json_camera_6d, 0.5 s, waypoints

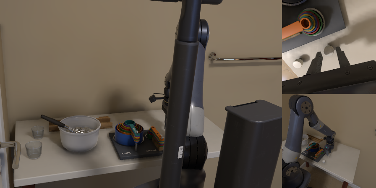R 122 155 1369, -7 94 34, -23 -35 91, 38. Base. Camera 1491, 7 -94 -35
{"arm": {"position": [0.122, 0.155, 1.369], "rotation": [-0.970, 0.012, -0.241, -0.230, -0.348, 0.909], "gripper": 0.038}, "base": [0.000, 0.000, 0.000]}

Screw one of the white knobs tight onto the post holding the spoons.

{"arm": {"position": [0.121, 0.169, 1.375], "rotation": [-0.964, 0.021, -0.265, -0.255, -0.346, 0.903], "gripper": 0.038}, "base": [0.000, 0.000, 0.000]}
